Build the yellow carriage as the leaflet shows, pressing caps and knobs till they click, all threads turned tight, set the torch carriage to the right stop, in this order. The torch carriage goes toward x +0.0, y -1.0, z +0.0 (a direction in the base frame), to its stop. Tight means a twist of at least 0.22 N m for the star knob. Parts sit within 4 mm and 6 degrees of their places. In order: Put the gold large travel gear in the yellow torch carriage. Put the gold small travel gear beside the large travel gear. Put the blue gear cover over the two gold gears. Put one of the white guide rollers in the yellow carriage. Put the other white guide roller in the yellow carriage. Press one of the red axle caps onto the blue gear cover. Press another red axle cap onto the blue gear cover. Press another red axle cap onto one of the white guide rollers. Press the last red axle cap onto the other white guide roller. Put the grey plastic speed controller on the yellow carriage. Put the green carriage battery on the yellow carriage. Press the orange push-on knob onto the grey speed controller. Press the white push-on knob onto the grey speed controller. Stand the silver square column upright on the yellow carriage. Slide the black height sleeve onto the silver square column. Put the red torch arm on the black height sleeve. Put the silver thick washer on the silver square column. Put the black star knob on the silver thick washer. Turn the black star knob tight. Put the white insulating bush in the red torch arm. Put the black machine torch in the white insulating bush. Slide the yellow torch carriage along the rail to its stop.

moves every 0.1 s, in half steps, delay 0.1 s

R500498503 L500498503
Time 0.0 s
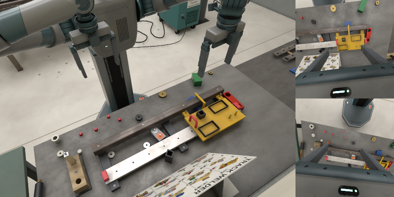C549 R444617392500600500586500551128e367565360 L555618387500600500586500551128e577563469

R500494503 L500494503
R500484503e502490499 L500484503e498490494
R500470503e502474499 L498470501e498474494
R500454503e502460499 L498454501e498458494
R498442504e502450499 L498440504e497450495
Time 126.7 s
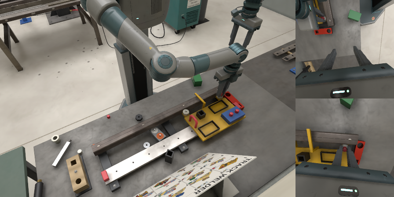C549 R586689416499600501592501540017e504617394 L608646460500600500452500588069e643573537

R498498501500498500511
R498500501
R497500502500500500500
hold
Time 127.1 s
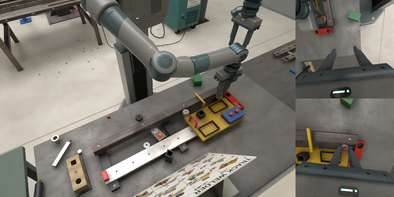C549 R586689416499600501591501541028e505617394 L608646460500600500452500588069e643573537

R496496501
R496480501
R494460499
R482434498
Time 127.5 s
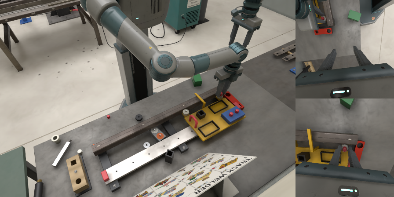C549 R586688416499600501591501540028e504617393 L608646460500600500452500588069e643573537

R462422495500498500500e480476465
R425438492e450494450
R393466488500498500512
R371494484
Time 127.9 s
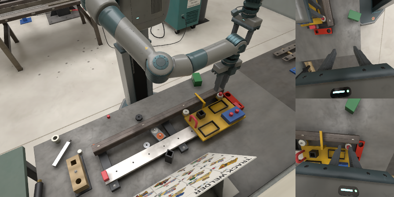C549 R576676415500600500591500541040e497614384 L608646460500600500452500588069e643573536

R364508485
R359516485501498502500
R359518485e386530454
R359518485
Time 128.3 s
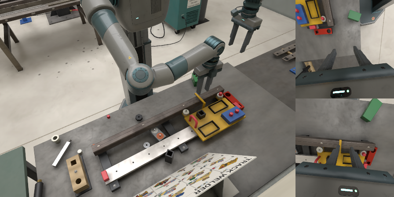C549 R556678412500600500591500542040e482617376 L607646460500600500452500588069e643573537

R359518485501498502500
R359518485
R359518485
R359518485501498502500
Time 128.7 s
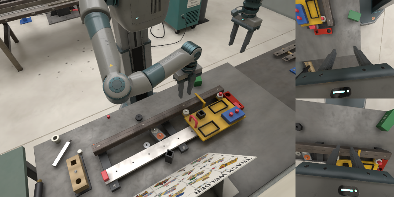C549 R530681409501600500590499543040e456622368 L608646460500600500452500588069e643573537

R359518485
R360518487
R360518487500498503500e362500496
R362516486
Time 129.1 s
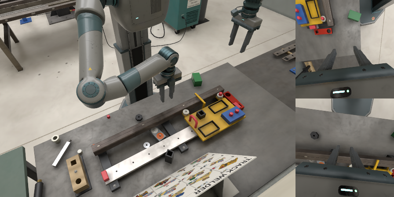C549 R507684406500600500590500544040e432622365 L608646460500600500452500588069e643573537

R362516486
R362516486501498502500
R361516484
R361516484
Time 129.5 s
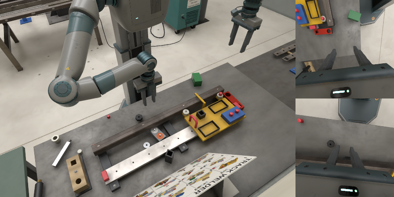C549 R483687403500600500589500545040e407618367 L608646460500600500452500588069e643573537

R362516486500498500500
R362516486
R362516486
R364516485500498500500
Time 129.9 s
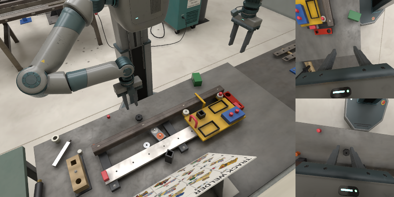C549 R463690401500600500589500546040e387612372 L607646460500600500452500588069e643573537

R365516486
R372518486
R385522487
R415530492
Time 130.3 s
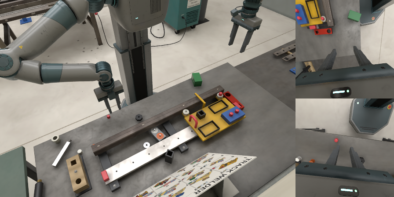C549 R440693398500600500589500546040e363600383 L607646460500600500452500588069e643573537

R449536494498498501500
R477530499
hold
R498504501500500500500
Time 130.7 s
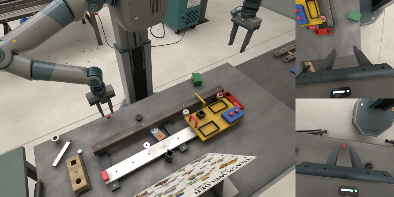C549 R432699397500600500588500547040e356594389 L607646460500600500452500588069e643573537

hold
hold
hold
hold
hold
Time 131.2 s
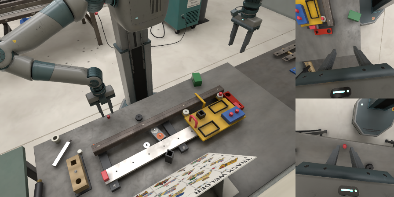C549 R432699397500600500588500547040e356595389 L607646460500600500452500588069e643573537

R501500502
R502500503
hold
hold
hold
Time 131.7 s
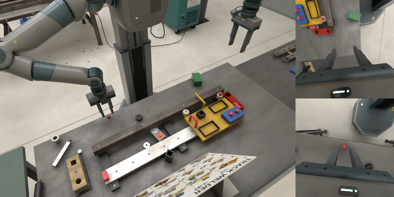C549 R432699397500600500588500547040e356595389 L607646460500600500452500588069e643573537

R497512502
R496526501
R496536501
R497536502
R497528502
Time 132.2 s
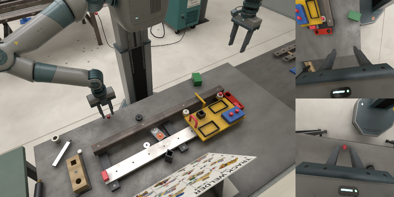C549 R432704397500600500588500547040e357597389 L607646460500600500452500588069e643573537

R500516503
hold
hold
hold
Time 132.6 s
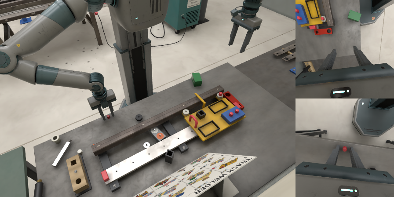C549 R431707397500600500588500547040e357599389 L607646460500600500452500588069e643573537

R498500501500500500460
hold
hold
hold
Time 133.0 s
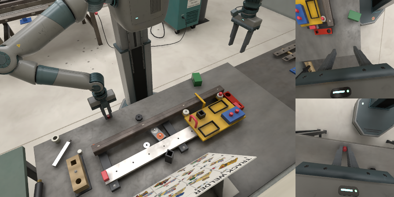C549 R431707397500600500588500547016e357599389 L607646460500600500452500588069e643573537

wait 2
R500484503
R501466502
R513442501
R529428499
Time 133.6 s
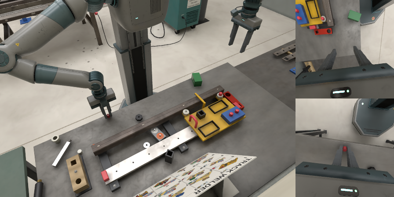C549 R432702397500600500588500547016e357597389 L607646460500600500452500588069e643573537

R562432497e536506464
R594444494e570532443
R617462492
R629472491
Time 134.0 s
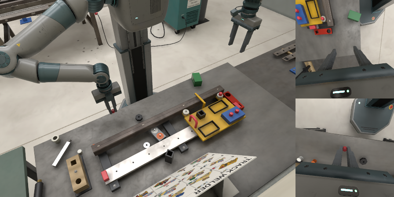C549 R443693396500600500588500547016e361598384 L607646460500600500452500588069e643573537

R632478492
R632480492
R633480493
R632480492
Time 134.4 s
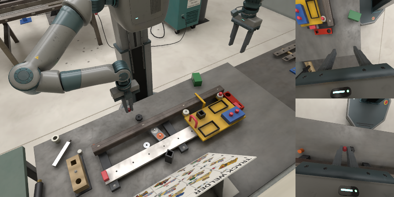C549 R465689394499600501588500547016e382608373 L607646460500600500452500588069e643573537

R633480491
R632480492
R635480492499500498500
R632480492e637508475
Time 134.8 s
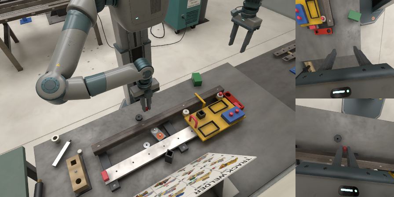C549 R491686393499600501588500547016e412616364 L608646460500600500452500588069e643573537

R632480492
R632480492
R632480492
R629480491
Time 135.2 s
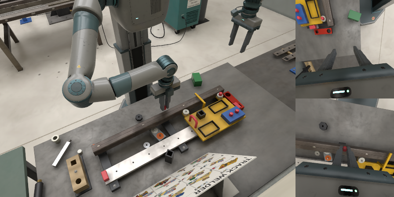C549 R514683391499600500588500547016e435616362 L608646460500600500452500588069e643573537

R622484492
R610490492
R580508495
R549524497
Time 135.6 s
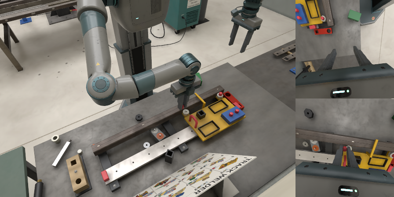C549 R532681390499600501588501547016e450615363 L608646460500600500452500588069e643573537

R520524498
R504514499
hold
hold
